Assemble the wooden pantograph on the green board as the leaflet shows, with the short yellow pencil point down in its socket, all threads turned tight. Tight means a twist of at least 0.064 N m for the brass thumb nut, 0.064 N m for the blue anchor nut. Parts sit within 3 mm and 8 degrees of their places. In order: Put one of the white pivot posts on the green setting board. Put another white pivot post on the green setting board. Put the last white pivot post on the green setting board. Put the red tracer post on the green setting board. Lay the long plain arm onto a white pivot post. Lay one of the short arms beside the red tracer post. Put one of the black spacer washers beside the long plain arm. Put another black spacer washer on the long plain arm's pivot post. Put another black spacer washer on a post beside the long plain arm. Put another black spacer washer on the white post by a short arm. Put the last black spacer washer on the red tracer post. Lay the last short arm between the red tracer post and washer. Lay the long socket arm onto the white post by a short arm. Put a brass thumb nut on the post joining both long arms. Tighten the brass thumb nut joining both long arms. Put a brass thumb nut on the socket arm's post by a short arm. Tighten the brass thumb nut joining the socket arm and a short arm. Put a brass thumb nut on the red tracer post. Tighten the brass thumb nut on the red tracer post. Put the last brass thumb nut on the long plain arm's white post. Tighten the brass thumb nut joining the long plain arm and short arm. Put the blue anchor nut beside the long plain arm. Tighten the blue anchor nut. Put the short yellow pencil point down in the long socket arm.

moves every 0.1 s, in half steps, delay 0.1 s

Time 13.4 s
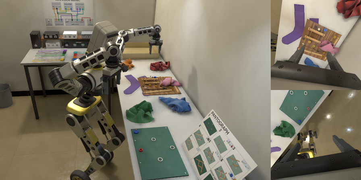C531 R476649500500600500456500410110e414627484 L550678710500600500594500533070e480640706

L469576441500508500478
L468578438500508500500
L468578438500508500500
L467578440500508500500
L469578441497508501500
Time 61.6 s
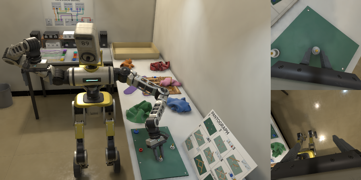C531 R379649504500600500402500482110e329627544 L547747473526589462418500443030e553693563

L500448500
L501434498
L500422500
L500410504
L500412523505496504488
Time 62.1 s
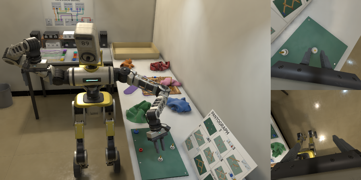C531 R379649504500600500402500482110e329627544 L546731474526589462417500444030e554689563

L498430555513492511500
L496458582520488516500
L497484597523486519500
L496500606524486520500
L494506609524484520500
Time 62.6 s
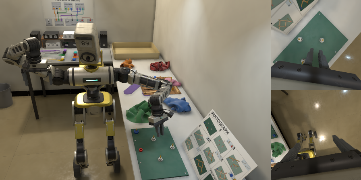C531 R379649504500600500402500482110e329627544 L546718492517596476423498436018e558682570

L495504607524484520500
L496502606524486520500
L495502592521488517500
L495502569517490513500
L497504542512494509500
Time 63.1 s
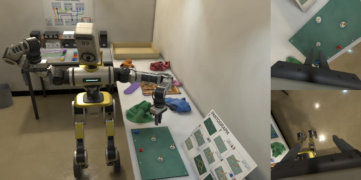C531 R379649504500600500402500482110e329627544 L544718519502600498432500427018e562678589

L500502517
L500502504
hold
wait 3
B500500505
B500500513
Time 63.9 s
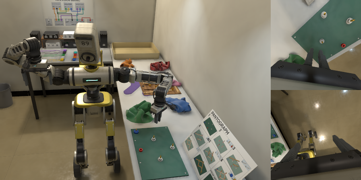C531 R379649504500600500402500482110e330627543 L544718522500600500433500426018e562678591

B500500523
B500500531
R503500499 B500500540
L501500503 B500500548
B500500556
